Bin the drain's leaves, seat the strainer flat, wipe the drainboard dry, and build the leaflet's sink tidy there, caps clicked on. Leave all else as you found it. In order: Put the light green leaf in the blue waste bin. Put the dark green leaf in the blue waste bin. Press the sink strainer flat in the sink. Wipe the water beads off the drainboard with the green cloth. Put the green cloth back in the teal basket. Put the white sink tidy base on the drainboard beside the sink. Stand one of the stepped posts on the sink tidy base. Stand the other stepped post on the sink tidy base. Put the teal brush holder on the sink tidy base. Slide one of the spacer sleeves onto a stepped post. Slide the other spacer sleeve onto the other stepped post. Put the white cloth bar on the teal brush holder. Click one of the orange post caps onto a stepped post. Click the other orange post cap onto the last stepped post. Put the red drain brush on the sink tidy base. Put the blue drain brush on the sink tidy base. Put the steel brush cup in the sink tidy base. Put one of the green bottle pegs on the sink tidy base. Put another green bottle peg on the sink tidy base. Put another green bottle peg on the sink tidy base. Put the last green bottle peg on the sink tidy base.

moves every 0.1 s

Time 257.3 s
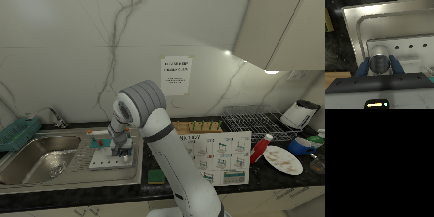C537 R443673359500600501400500492052e487545314

R500514500
R500510500
hold
R500501500500500500500
hold
R500501500500500500512
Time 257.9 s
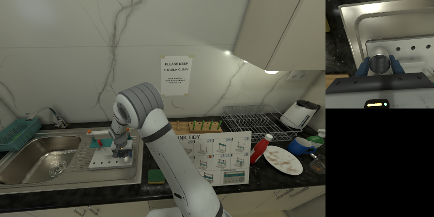C537 R443676359500600501400500492052e485547316

hold
hold
hold
R500499500
R500499500
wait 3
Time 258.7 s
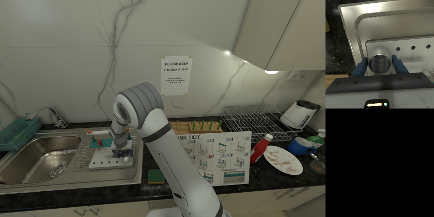C537 R443676359500600501400500492064e485547316

R500485500
R501469500
R502455501500500500500
R507452503500500500466
R519459510
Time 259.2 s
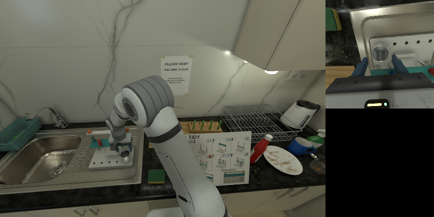C537 R444660360500600501400500492064e493539310

R533471517
R542485523499501499500
R546496525
R547502525500501500500
R547502525500501500500
